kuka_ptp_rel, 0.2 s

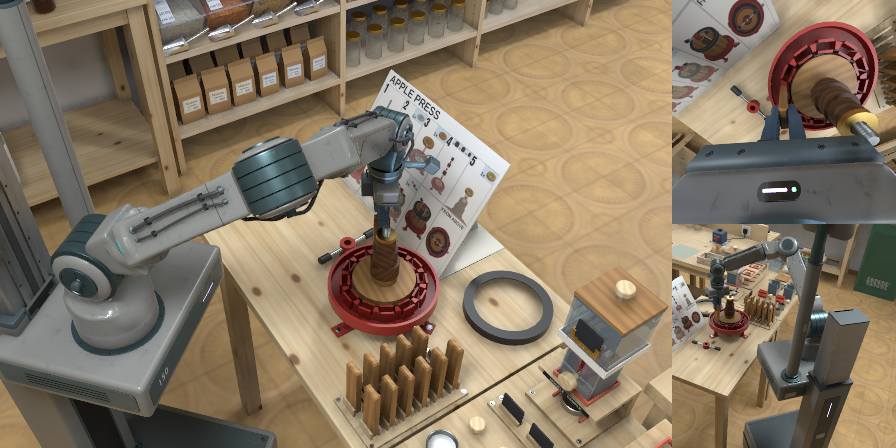R joints 1 53 64 96 -52 65 -119, 470 344 968, 0 0 -100, 30 -96 0, 11. Torso joints 550. Base. Camera 647 -653 1936, -19 69 -70, 97 26 0

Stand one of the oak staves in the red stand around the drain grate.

PTP_REL {A1 -0.06, A2 0.00, A3 -0.05, A4 -0.04, A5 -0.01, A6 0.08, A7 -0.01}
GRIP(24.0)
